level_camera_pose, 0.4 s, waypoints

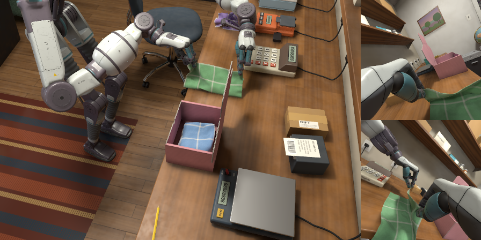R 47 888 1095, 44 85 -29, 72 -53 -44, 0, tips 22 50 154, 27 67 156, 9 56 79. L 251 884 1055, -10 84 -54, -7 53 84, 0, tips 21 -48 154, 25 -66 155, 8 -56 79. Base. Camera 1743, 0 75 66, 100 0 0
R512722524544585471572447456000t500500500i500500500m500500500 L563721514490584446493553584000t500500500i500500500m500500500 B500500500

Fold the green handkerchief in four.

R513728530544585471572447456001t501519493i501481492m500499501 L565728521490584446493553584000t502480493i503520492
